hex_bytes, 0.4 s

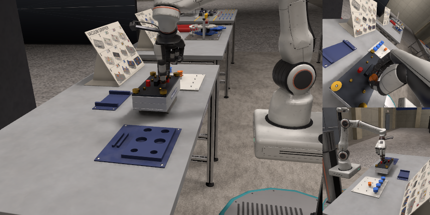R -5 338 1192, -3 100 2, 7 -2 100, 20, tips 22 43 176, 34 86 179, 9 84 178, -14 61 79, -31 59 72. Base. Camera 468, -1 37 93, 100 4 0

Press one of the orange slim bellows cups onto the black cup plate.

7FC8007FD800800800CE87F47C37FA8048437F98018407FC800800800800800800800800800
